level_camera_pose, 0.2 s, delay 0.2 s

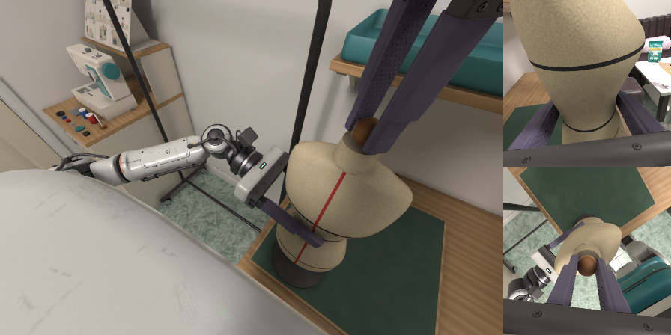R 128 136 172, 0 100 1, 18 1 -98, 29. L 136 343 169, 79 25 -56, -58 0 -81, 82. Base. Camera 587, 0 75 66, 100 0 0
R532534293500600501518501402029 L534586292579525444442500419082 B500500500

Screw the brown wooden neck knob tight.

R532534293500600501473501404043 L534586292579525444442500418071
